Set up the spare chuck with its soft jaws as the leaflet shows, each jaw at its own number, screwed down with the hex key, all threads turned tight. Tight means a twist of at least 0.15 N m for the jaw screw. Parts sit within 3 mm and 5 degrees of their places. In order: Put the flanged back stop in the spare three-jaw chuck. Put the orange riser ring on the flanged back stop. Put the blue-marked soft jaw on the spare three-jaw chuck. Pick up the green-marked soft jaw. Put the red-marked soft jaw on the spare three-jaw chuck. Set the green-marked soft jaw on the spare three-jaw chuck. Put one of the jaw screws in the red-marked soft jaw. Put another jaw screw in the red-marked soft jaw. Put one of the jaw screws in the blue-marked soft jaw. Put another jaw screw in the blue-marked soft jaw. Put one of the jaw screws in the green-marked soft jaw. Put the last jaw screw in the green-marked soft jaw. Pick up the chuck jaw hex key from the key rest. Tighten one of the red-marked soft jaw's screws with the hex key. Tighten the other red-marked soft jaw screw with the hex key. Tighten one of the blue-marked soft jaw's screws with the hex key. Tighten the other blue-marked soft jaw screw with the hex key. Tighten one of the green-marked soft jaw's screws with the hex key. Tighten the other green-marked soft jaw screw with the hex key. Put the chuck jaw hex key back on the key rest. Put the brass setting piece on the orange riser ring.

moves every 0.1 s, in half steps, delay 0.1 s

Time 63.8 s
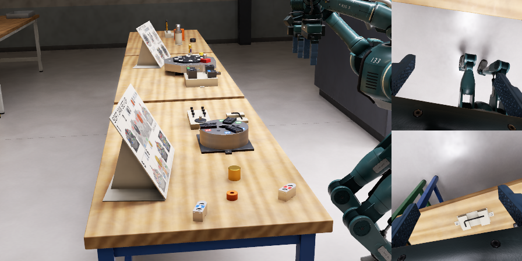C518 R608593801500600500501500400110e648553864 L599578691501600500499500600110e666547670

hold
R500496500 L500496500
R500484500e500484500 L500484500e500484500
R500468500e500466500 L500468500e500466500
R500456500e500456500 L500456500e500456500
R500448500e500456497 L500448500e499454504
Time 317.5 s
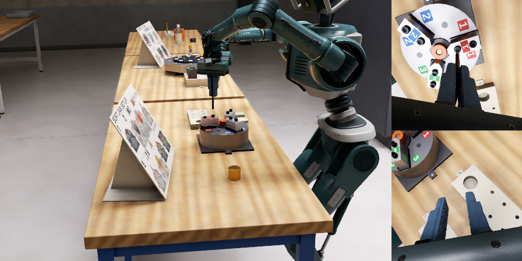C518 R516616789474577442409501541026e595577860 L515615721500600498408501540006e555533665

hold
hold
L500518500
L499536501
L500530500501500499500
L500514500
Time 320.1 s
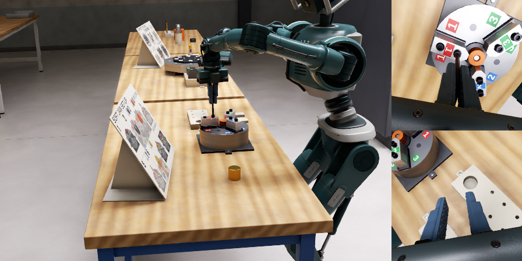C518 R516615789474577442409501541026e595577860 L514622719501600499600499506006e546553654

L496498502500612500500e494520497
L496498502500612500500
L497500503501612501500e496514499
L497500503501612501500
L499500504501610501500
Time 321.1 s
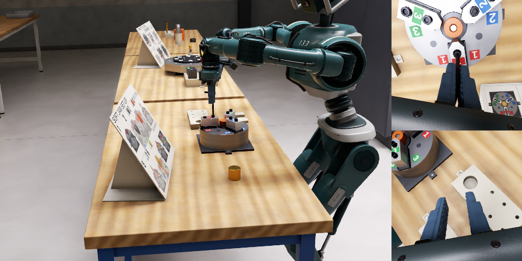C518 R516616789474577442409501541026e595577860 L513622720500600499445499417006e544562653

L500492503501564501500
L499488501
L499490501501504501500
hold
hold
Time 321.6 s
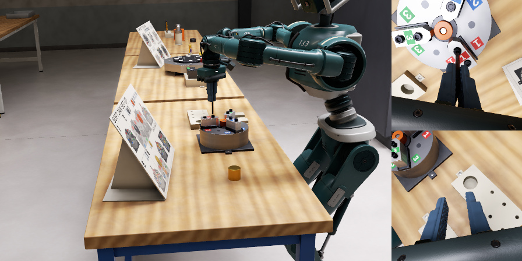C518 R516615789474577442409501541026e595577860 L513620721499600499429499429006e544562653

hold
L500494497500450497500e501488501
L498490496501400499500
L497488497500384500500e504480501
L500488497499384499500e506476503
L500488497500384500500e506476503
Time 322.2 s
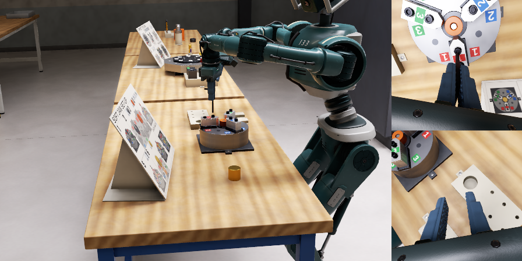C518 R516616789475577442409501541026e595577860 L513618720500600499492499400006e545558653

L501488496499382501500e506478503
L503488494500382500500e506478503
L503490497500384500500e507476501
L503494497500384500500e507476504
L504498498500382500500
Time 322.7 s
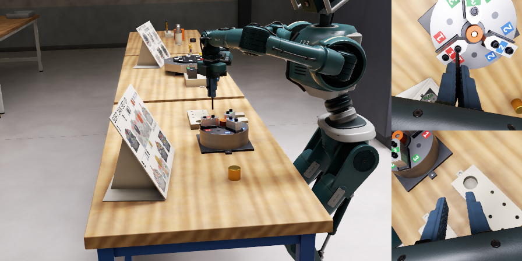C518 R516615789474577442409501541026e595577860 L513615719500600499585500448006e547551653

L506500500500384500500e506480505
L503500500500384500500
L504500501500384500500e508476510
L504500501500382500500
L503498503500382500500e510472512
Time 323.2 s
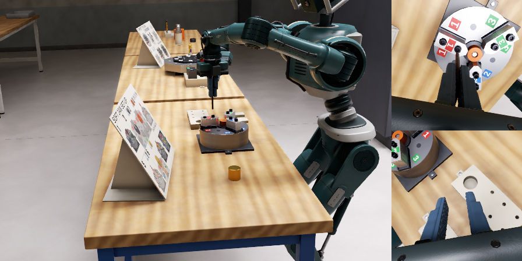C518 R516615789474577442409501541026e595577860 L515615719500600498585501553006e549546655

L502498504501384499500
L500500503500384500500e512472516
L500502503500384500500
L500500503500384500500e514472518
L500500503500382500500
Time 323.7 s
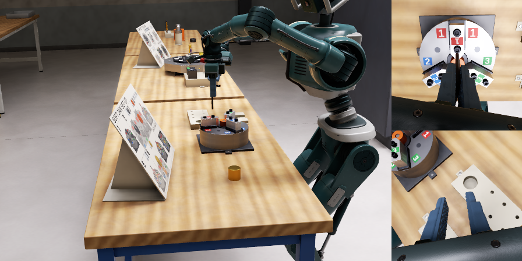C518 R516616789475577442409501541026e595577860 L515615720501600499491501600006e552538660

L499498504499382501500e515470525
L497500503499384501500e511480518
L497500503500384500500
L497500500500390500500e501500501
L499498501501432501500
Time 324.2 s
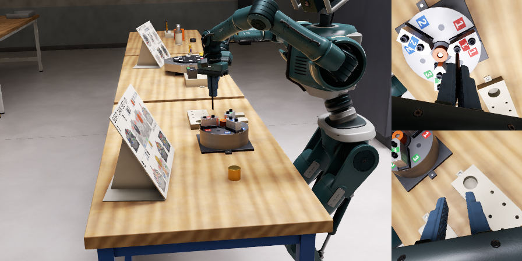C518 R516616789475577442409501541026e595577860 L514615721501600499404501527006e554534664

L500500500501476501500
hold
L500500500
hold
hold
L500520500499502499500
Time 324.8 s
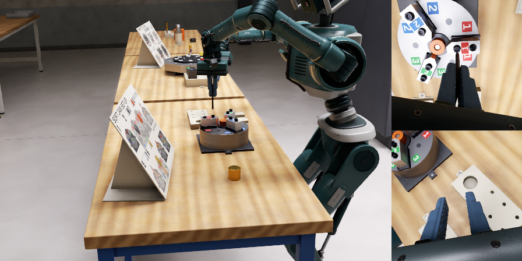C518 R516615789474577442409501541026e595577860 L514615721500600500401500517006e554534664

L501536501
L500530503
L500516500
L499508499
L500508500
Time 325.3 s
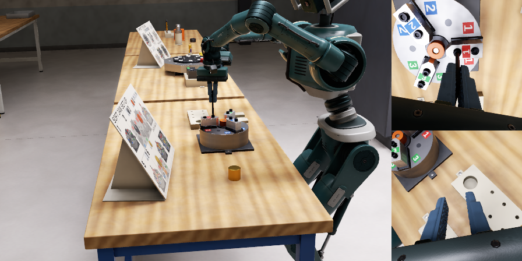C518 R516615789474577442409501541026e595577860 L514621721501600499402501518006e552537665

hold
L500502500
hold
hold
L501500499500548500500
L503500500500598500500e489520479
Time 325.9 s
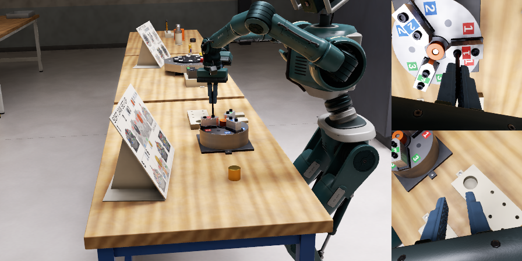C518 R516615789474577442409501541026e595577860 L514622721501600499405501532006e551538664

L503500497500616500500
L503500497501616499500
L500500497501616499500e491526478
L500500497500618500500
L500500497501618501500e494522483
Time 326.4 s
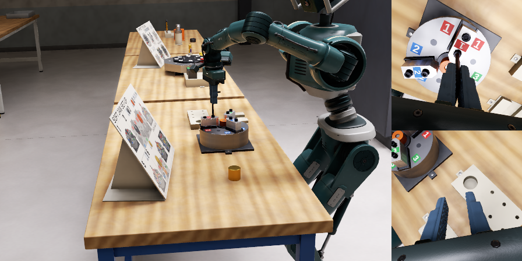C518 R516615789474577442409501541026e595577860 L515622720500600498497502600006e548546658

L498500496500616500500
L497500497500616500500
L496500499500618500500e494522489
L496500499501618501500
L496498499501616501500e495518490
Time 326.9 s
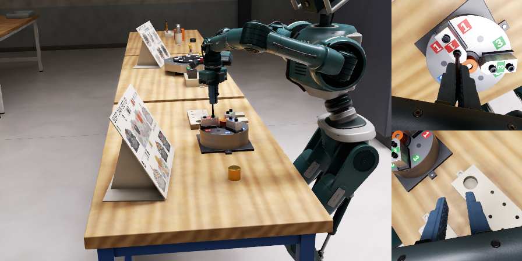C518 R516615789474577442409501541026e595577860 L515622719500600499582500557006e547552654

L494498500501616501500
L496498502500618500500e496518496
L494500503501618501500
L496500504501618501500e497516494
L496500504501618501500
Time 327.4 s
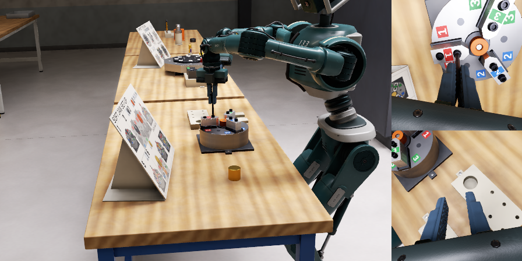C518 R516615789474577442409501541026e595577860 L514622719500600499587499451006e545558653

L496500504500616500500e497516497
L497500506501616499500
L497500506503618500500e497512500
L500500506501618501500
L500500506501618501500
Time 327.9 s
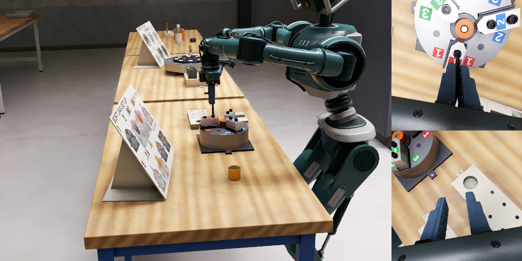C518 R516615789474577442409501541026e595577860 L513622720501600498496498400006e544562653

L500500506503618500500e499510499
L502498504503608500500
L500494503501568501500
L500488503
L499490501
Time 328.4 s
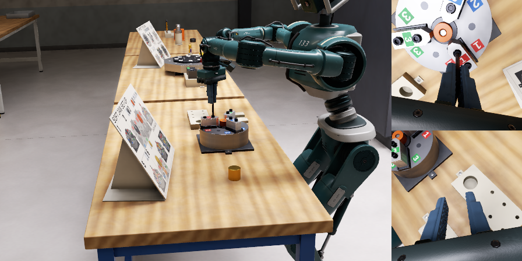C518 R516615789474577442409501541026e595577860 L513621721500600499429499430006e544563653

L500496500500500500500
hold
hold
L500494497500450500500
L498490496500402500500e503484500
L498488496500386500500e506474500
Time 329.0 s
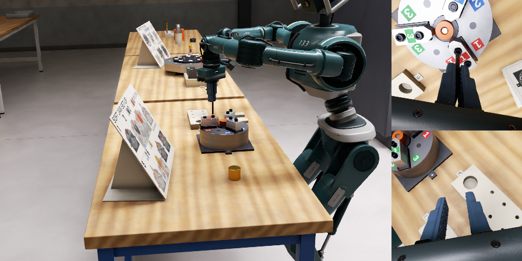C518 R516615789474577442409501541026e595577860 L513619721500600499459499409006e544562653

L498488496500384500500e504478501
L500488497500382500500e506482497
L500488494500382500500e506478500
L501488496500382500500e506478500
L503490497500384500500e506478503
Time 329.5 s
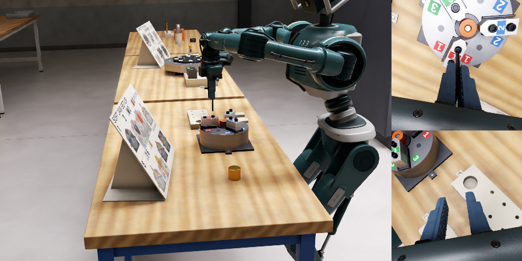C518 R516615789474577442409501541026e595577860 L513616719500600499563499422006e546556653

L504494498501384499500e507478501
L504498498500382500500
L504500498500382500500e506480503
L504500498500384500500
L504500501500384500500e507476507
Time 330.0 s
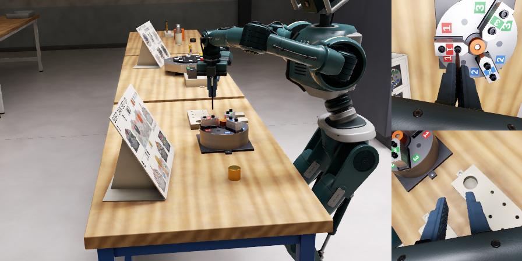C518 R516615789474577442409501541026e595577860 L514615719500600499599500511006e547550653

L503500503500384500500
L503498503500384500500e509474511
L503500503500382500500
L502500504500382500500e511474515
L502500504500384500500
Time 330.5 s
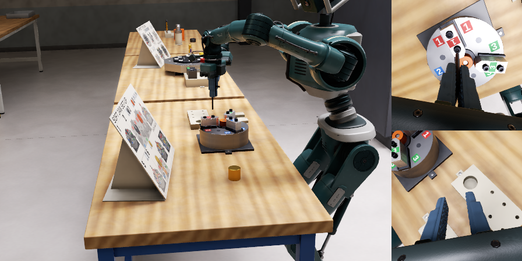C518 R516616789475577442409501541026e595577860 L515615720500600499535501594006e550543657

L500498503500384500500e512472516
L499500501500382500500
L497500503500384500500e512472522
L497500503500384500500
L497500503499384501500
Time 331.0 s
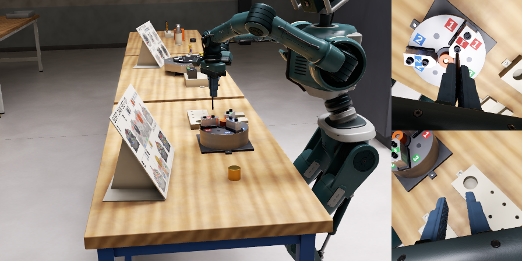C518 R516615789474577442409501541026e595577860 L515615721501600499432501573006e553536662

L497500503499390501500e508488512
L499500501501432501500
L500500500500476500500
hold
hold
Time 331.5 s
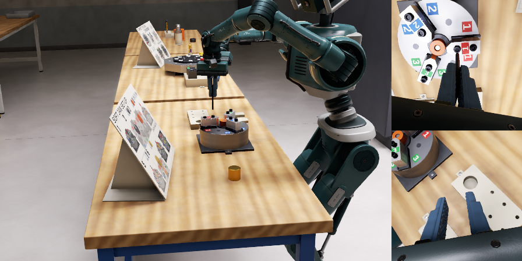C518 R516615789475577442409501541026e595577860 L514615721501600499402501518006e554534664

hold
hold
L500520500
L500536500501502501500
L500530500
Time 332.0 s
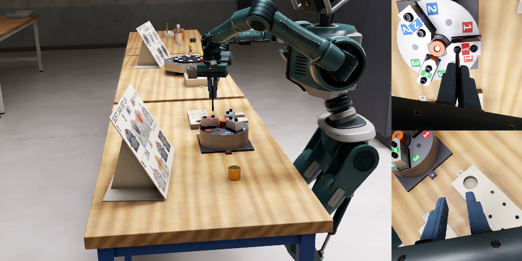C518 R516615789474577442409501541026e595577860 L514619721500600499402500519006e553536664

L501514499
L501508499
L499508499
hold
L500502500
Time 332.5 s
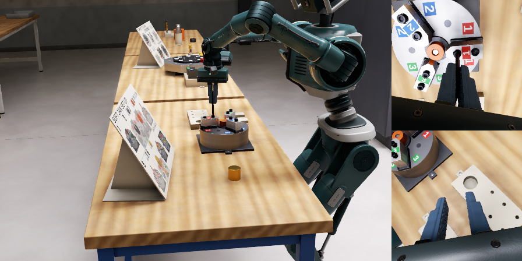C518 R516615789474577442409501541026e595577860 L514622721500600499402500519006e552537664

hold
hold
L500500500500548500500
L503500500500598500500e489522479
L503500497501616499500
L503500497501616499500e491526478
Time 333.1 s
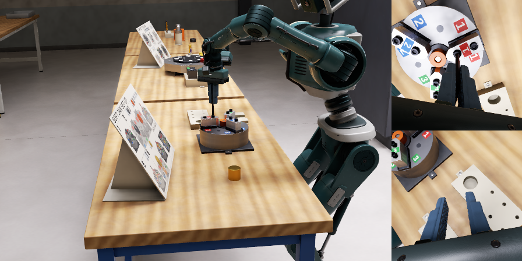C518 R516616789474577442409501541026e595577860 L515622721500600499437501577006e550541661

L503500497500616500500
L500500497500618500500e491524483
L500500497500618500500
L500500497500618500500
L497500497500618500500e494522489
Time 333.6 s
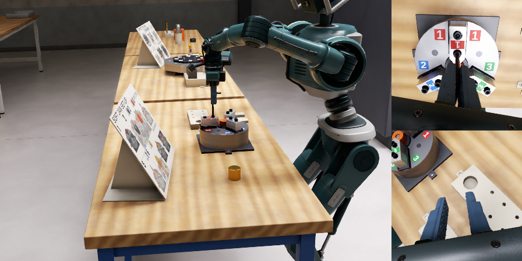C518 R516615789474577442409501541026e595577860 L515622720500600499542501591006e547549656

L497500497500616500500
L496500499500616500500
L496498499500618500500e494520492
L494498500503616500500
L496500502501616501500e497516494
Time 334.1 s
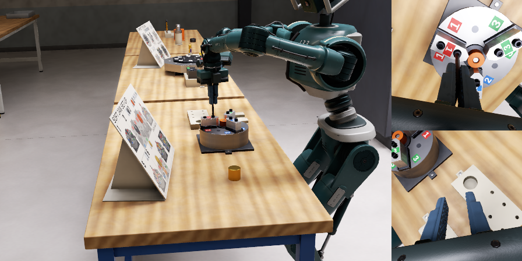C518 R516615789474577442409501541026e595577860 L514622719501600499599499515006e546555653

L496500502501618501500
L494500503500618500500e496516499
L496500504500618500500
L496500504501618501500e497514497
L499500504501618501500
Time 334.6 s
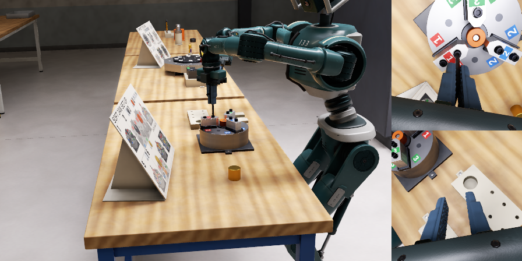C518 R516615789474577442409501541026e595577860 L513622719501600498557498418006e545559653

L499500504503616500500e497516497
L499500504503616500500
L500500506501618501500e499510499
L500500506501618501500
L502498504500610500500
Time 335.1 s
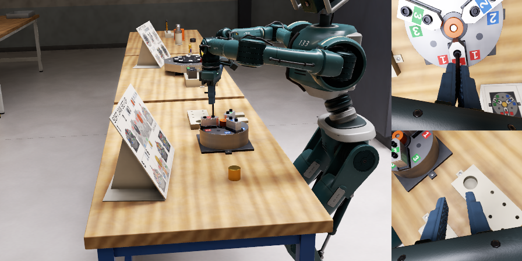C518 R516615789474577442409501541026e595577860 L513622720500600499452499412006e544563653

L500494503501568501500
L500488503501524501500
hold
hold
hold
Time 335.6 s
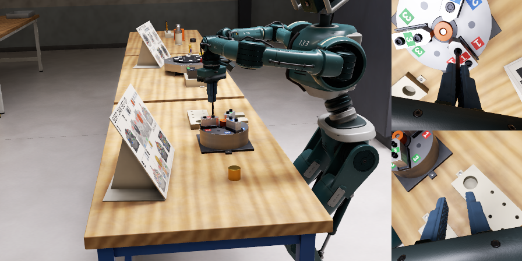C518 R516615789474577442409501541026e595577860 L513621721500600499428499431006e544564653

L500494497500450500500e503484500
L498488496500402500500
L498486496500384500500e504478501
L498488496500382500500e504478501
L498488496500384500500e506478500
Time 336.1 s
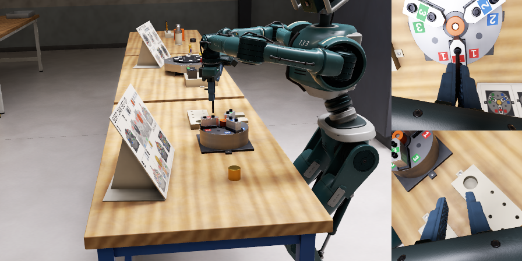C518 R516615789475577442409501541026e595577860 L513618720500600499501499400006e545559653

L501490496500384500500e506480500
L501488496500382500500e506480500
L501488496500382500500e506480500
L503494497501384499500e506478503
L504498498500384500500
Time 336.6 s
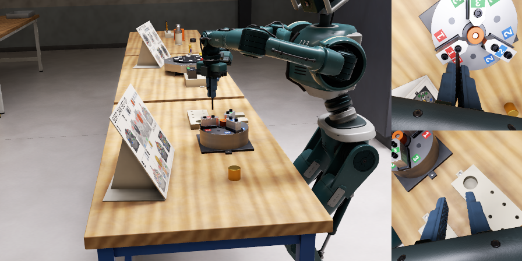C518 R516615789474577442409501541026e595577860 L513616719500600499590499456006e546553653

L506500500500384500500e507478504
L504500501500384500500
L504500501500382500500e507478507
L504500501500382500500
L503500503500384500500e508476510
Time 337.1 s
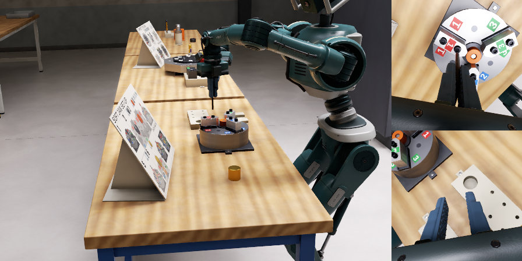C518 R516615789475577442409501541026e595577860 L515616719500600499580501560006e548548654

L503500503500384500500
L500500503500384500500e510472512
L500500503500382500500
L500498503500382500500e512472516
L500500503500384500500
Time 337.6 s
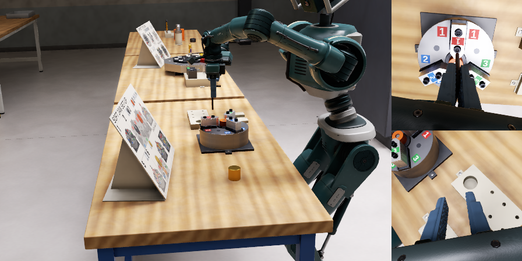C518 R516616789475577442409501541026e595577860 L515616720501600499471501596006e551541659

L499500504500384500500e514472521
L497500503500384500500
L497500503499382501500e515472525
L497500503499390501500e509484517
L499498501500434500500
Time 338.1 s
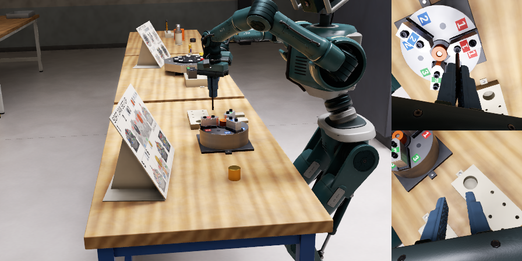C518 R516615789474577442409501541026e595577860 L514616721500600499404501530006e554534664

L500500500500478500500
hold
hold
hold
L500518500501500501500
L500536500
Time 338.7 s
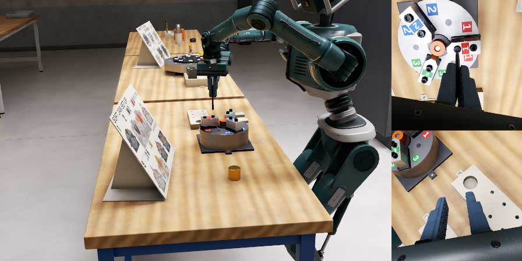C518 R516615789474577442409501541026e595577860 L514616721500600499402500520006e554535664

L500530500
L500516500
L500508500
L500506500
L500504500
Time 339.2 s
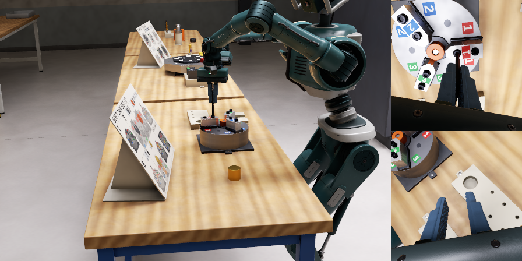C518 R516615789474577442409501541026e595577860 L514622721500600499402500520006e552537665

L500502500
hold
hold
L501500499500548500500
L503500500501598499500
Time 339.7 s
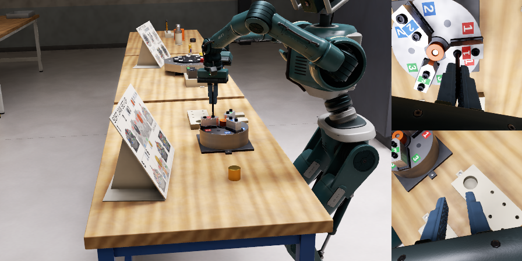C518 R516615789474577442409501541026e595577860 L515622721500600499410500544006e552538664

L503500497501616499500e486528477
L503500497501616499500
L501500499500616500500
L500500497500616500500e491526483
L500500497500618500500
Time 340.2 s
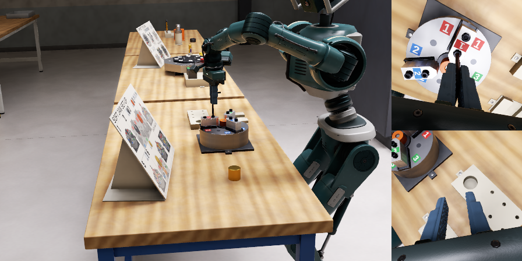C518 R516616789475577442409501541026e595577860 L515622720501600499498501600006e548546658

L500500497500618500500e494522486
L497500497500616500500
L497500497501616499500e494522489
L496500499503616500500
L497500500501618501500e495520490
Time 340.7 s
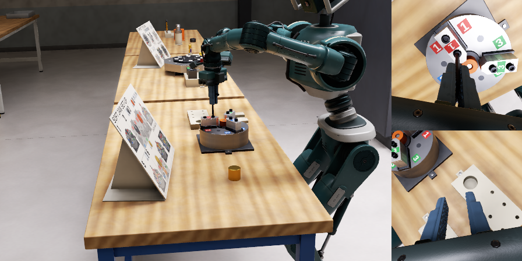C518 R516615789474577442409501541026e595577860 L515623719501600499589500546006e546552654

L496500502501618501500
L496500502500616500500e496518496
L496500502500616500500
L496500504501618501500e496516496
L496500504503618500500
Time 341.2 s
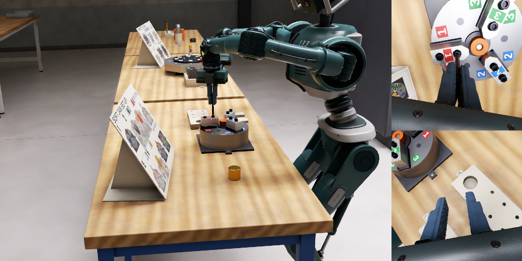C518 R516615789474577442409501541026e595577860 L514623719500600498581499441006e545558653

L496500504501618499500e497516497
L497500506501616501500
L499500504501616501500e497512500
L500500506501618501500
L500500506501618501500
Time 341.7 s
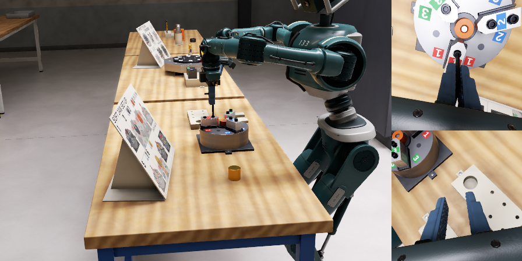C518 R516615789475577442409501541026e595577860 L513623720500600498495498400006e544562653

L500500506501616499500e499510499
L502498504501608499500
L502492504501568501500
L500488503501524501500
L499490501
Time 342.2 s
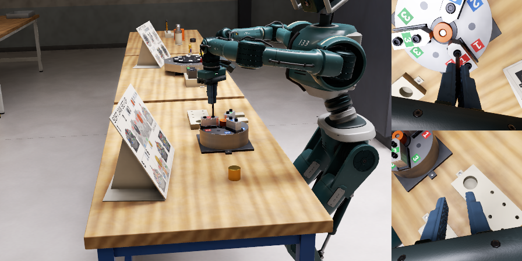C518 R516615789474577442409501541026e595577860 L514621721500600499428499430006e544564653

hold
L501500499500500500500
hold
L500498500500492500500
L497494497500450500500
